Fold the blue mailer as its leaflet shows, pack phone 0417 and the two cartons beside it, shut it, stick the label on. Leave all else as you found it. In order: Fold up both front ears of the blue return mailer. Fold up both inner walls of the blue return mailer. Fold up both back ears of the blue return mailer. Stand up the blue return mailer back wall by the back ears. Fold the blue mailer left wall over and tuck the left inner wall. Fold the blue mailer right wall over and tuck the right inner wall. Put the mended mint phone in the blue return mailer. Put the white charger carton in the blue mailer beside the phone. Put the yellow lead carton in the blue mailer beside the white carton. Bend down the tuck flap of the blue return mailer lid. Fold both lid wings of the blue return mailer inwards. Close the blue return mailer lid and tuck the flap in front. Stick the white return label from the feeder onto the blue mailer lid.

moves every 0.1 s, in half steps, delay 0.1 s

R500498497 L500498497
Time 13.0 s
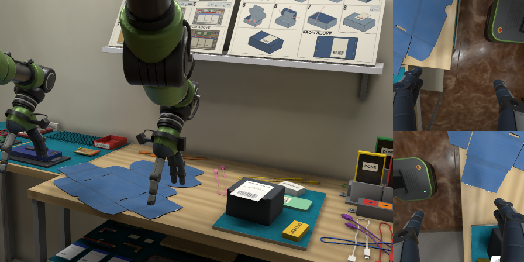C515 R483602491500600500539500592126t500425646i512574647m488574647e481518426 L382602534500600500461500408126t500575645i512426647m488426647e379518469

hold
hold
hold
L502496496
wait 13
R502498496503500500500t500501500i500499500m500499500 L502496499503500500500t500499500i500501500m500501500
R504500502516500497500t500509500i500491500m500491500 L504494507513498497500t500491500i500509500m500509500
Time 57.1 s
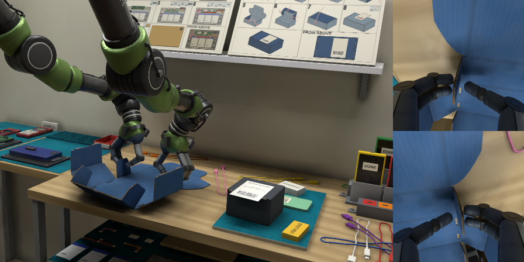C515 R486618544499597475581486443018t500482629i512517631m488517631e466530474 L445617574479597490578511439018t500518630i512483631m488482631e390528530

hold
Rt500504500i500496500m500496500 L499498498t500496500i500504500m500505499
R502498499t500505500i500495500m500495500 L500498500t500495500i500505500m500506499
Rt500505500i500495500m500495500 Lt500495500i500505500
R502498499t500505500i500495500m500495500 L502498499t500495500i500505500m500505500
Rt500505500i500495500m500495500 L502498499t500495500i500505500m500505500
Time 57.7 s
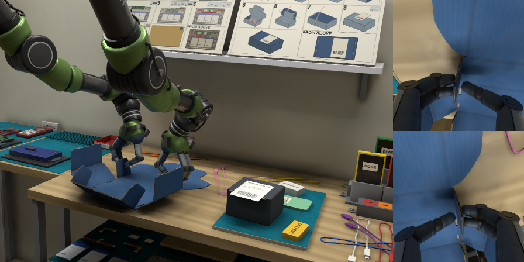C515 R486618544499597475581486443008t500487629i512512631m488512631e467529475 L445618574479597490578511439009t500513630i512488631m488488630e391528531

Rt500505500i500495500m500495500 Lt500495500i500505500m500505500
R497496497503500497500t500505500i500495500m500495500 L497498497503500497500t500495500i500505500m500505500
R496496495508500494500t500501500i500499500m500499500 L496496495508500494500t500499500i500501500m500505500
R494494489517500486500t500505496i500496497m500496497 L492494491517500486500t500495496i500504497m500504498
R490492485526500478500t500511491i500492494m500491494 L489492483528500480500t500489491i500508494m500507494
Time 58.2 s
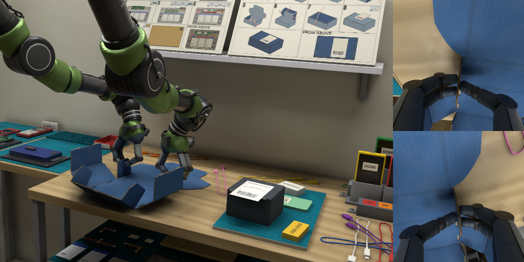C515 R486617544501597478581486442000t500491630i512508632m488508632e466530473 L446617575481598492578511439000t500509630i512492631m488493631e390529530

R486488480534500475500t500515488i500488492m500488492 L486488480534500475500t500484487i500512492m500510492
R485488479537500472500t500513490i500489493 L485488479537500472500t500486489i500511493
R485488479537500472500t500513491i500489493m500489494 L484488480538500471500t500487491m500510495
R486492480537500472500 L485492481538500471500
R486494483537500472500 L485494481537500472500
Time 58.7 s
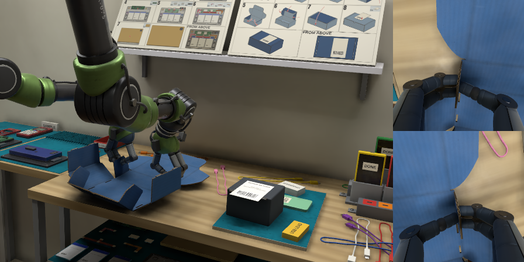C515 R484615541519598501578486439000t500493627i512507630m488507629e456542453 L444615571499599516580511441000t500507628i512493630m488493629e375541512

R485496481538500471500 L486496480537500472500
R486496480538500471500 L486498480538500471500
R485498479538500471500 L485500479538500471500
R485500479538500471500 L485500479538500471500
R485502479538500471500 L485502479538500471500
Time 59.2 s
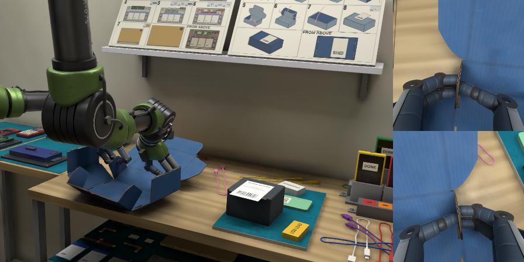C515 R482615539536590524576487436000t500493627i512507630m488507629e447546434 L442614569516591539582510444000t500507628i512493630m488493629e360546495

R485504481538500471500 L486504480538500471500
R485504481538500471500 L485506481538500471500
R485506481538500471500 L486508483538500471500
R488508482535500474500 L486510483537498472500
R491508486526500481500i500488492m500490496 L490510488526498481500i500512493
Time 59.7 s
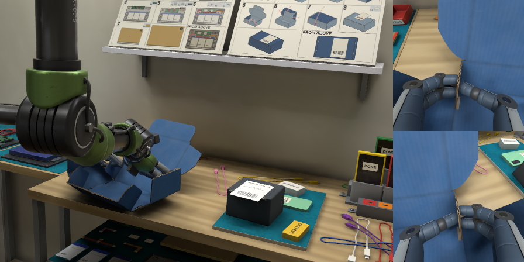C515 R479615535554569548573490432000t500493627i512507630m488507629e442547418 L439614565535569563584507446000t500507628i512493630m488493629e348547483

hold
hold
R500504500
L500506500
hold
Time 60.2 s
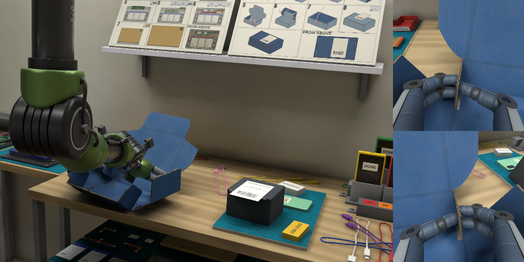C515 R478615534558561554572491432000t500493627i512507630m488507629e441546414 L438615564538561569585507448000t500507627i512493630m488493629e344546480

R498506494497500503500t500510494i500490493m500492497 L498508494497500503500t500490495i500510494m500508498
R493512485492500506500t500508496i500491494m500494499 L493512485492500506500t500492496i500508494m500506498
R487516477485500513500t500506497i500492495m500495499 L489518478483502511500t500494497i500507495m500505498
R483522476474500519500i500493496 L487522475476502517500t500494497i500506496m500505498
R484524477468500524500t500505497i500494496m500496498 L487526477468502524500t500495498
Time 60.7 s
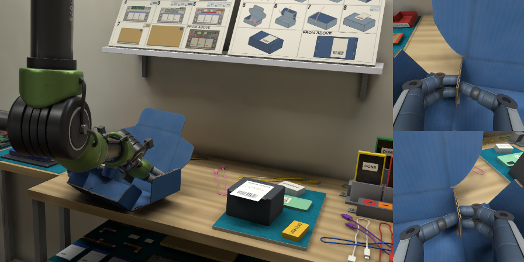C515 R477616532556565551573491432000t500493628i512507629m488508631e441546413 L437616562536566566584507447000t500507628i512493629m488492630e344546479

R486524480460500527500t500505498i500494497 L488526482463500528500t500496498i500505498m500504497
R489522483463500528500t500504498i500495498 L489522486463500528500m500504497
R491518486468500524500 L490518490469500525500t500496499i500505499
R495514491477500516500 L492514494477500519500
R498508494485500510500 Lt500497499
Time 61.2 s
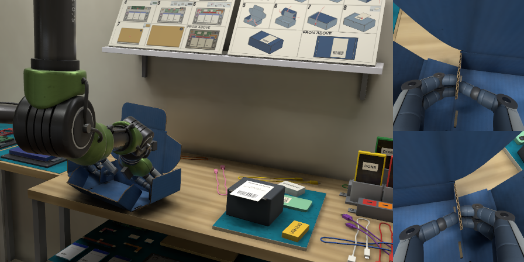C515 R474620528543584534575488434000t500492628i512507629m488508631e441547417 L434620558524584549583509445000t500507628i512492629m488492631e347547482

R499506496i500496499
Rt500504499
hold
Li500504499
Rt500503499i500497500m500497498 Lt500495497i500505498m500506496
Rt500501499i500499499m500499499 L500504497500500500500t500491495i500508497m500509495
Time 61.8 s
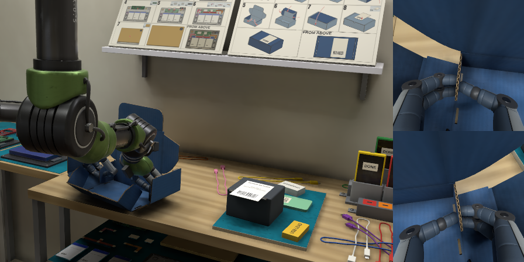C515 R474620527541586530575488435000t500492629i512507629m488508631e442547419 L434620558521586546583510444000t500508629i512492629m488492631e348547483

Rt500499500i500501500m500501500 L500506497502500499500t500489493i500510496m500510493
Rt500498500i500502500m500502500 L499506496505500496500m500510493
R497500497t500496500i500503500m500503500 L497508497506500495500
R494480492508496504500t500495500i500504500m500504500 L496508495508500494500
R487458485518492506500t500492500i500508500m500507499 L496510495508500494500t500490494
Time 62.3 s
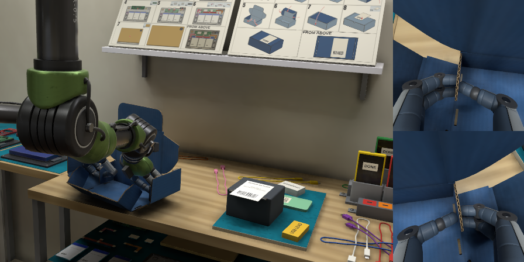C515 R474621527540586530575487435003t500490629i512510629m488510632e442547419 L434620558523585548583509445000t500507628i512492629m488493630e348547482

R478440474524488511500i500506501
R465434464525484515500t500496501
R449438457519484520500
R435448449515482524500
R427454446512482527500
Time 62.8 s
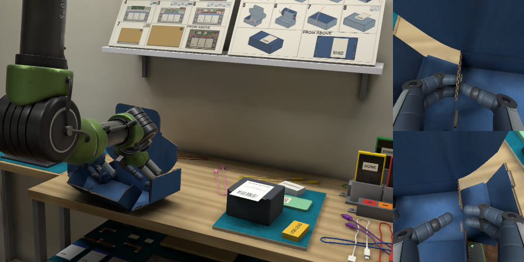C515 R467609521528584546581505442017t500482630i512516630m488517631e437545407 L433621557525582552583509445000t500507628i512493629m488493630e346546481

R429462447509484526500
R452488467505488519500
R480516488503494510500
R499526506
R507520512500500503500
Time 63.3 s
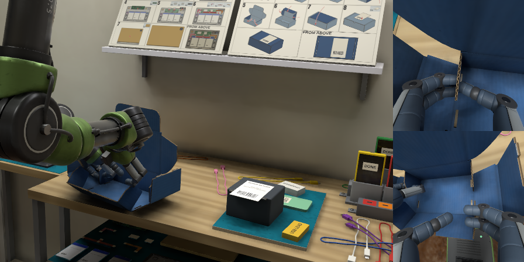C515 R456605514512584552584519450017t500482630i512516630m488517631e433542398 L433621557525582552583509445000t500507628i512493629m488493630e346546481

R512512518492500506500
R518514529485500510500
R525516537480500514500m500504504
R526522538478500518500m500505505 Li500509496m500511492
R525526537478500518500m500506505
